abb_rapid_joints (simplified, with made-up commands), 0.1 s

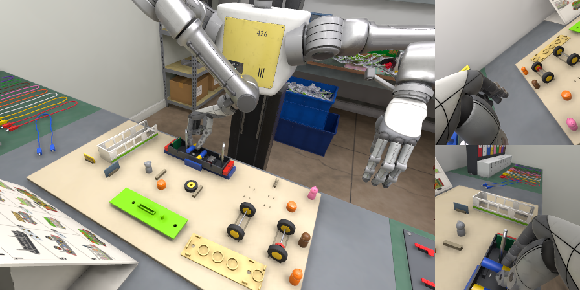R joints 112 12 -111 109 -87 90 32, 436 -29 65, 42 -1 -91, -2 -100 0, 2, tips 16 38 134, 17 63 136, 7 48 71, -11 46 62. L joints 120 127 -121 129 -99 54 -153, 413 436 185, 0 0 -100, -100 1 0, 104, tips 9 10 133, 25 -112 135, 6 -113 135, -11 -113 131. Torso joints 650. Base. Camera 943 293 505, -73 -35 -59, -47 88 6
T_ROB_R: MoveAbsJ [111.9,12.2,-110.8,108.8,-86.9,89.7,31.9], v10, fine, tool0;
T_ROB_R: g_MoveTo 1.6;
T_ROB_R: Set_thumb [16.4,37.9,134.5];
T_ROB_R: Set_index [17.0,63.1,135.6];
T_ROB_R: Set_middle [7.4,48.2,70.9];
T_ROB_R: Set_ring [-10.9,45.7,62.3];
T_ROB_L: MoveAbsJ [120.0,127.0,-120.6,128.9,-98.9,53.8,-153.3], v10, fine, tool0;
T_ROB_L: g_MoveTo 103.7;
T_ROB_L: Set_thumb [8.8,9.9,133.1];
T_ROB_L: Set_index [24.9,-112.4,134.9];
T_ROB_L: Set_middle [6.5,-112.6,135.3];
T_ROB_L: Set_ring [-11.4,-113.2,131.3];
Set_torso [650.3];
Set_base [0.0,0.0,0.0];

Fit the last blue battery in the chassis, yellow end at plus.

T_ROB_R: MoveAbsJ [110.8,13.5,-110.5,107.6,-85.9,89.2,27.8], v60, fine, tool0;
T_ROB_R: g_MoveTo 0.0;
T_ROB_R: Set_thumb [17.5,44.4,132.5];
T_ROB_R: Set_index [18.0,56.7,133.6];
T_ROB_R: Set_middle [7.4,48.2,71.0];
T_ROB_R: Set_ring [-10.9,45.7,62.4];
T_ROB_L: MoveAbsJ [120.0,127.0,-120.7,128.9,-98.9,53.8,-153.3], v10, fine, tool0;
Set_base [0.1,0.0,0.0];
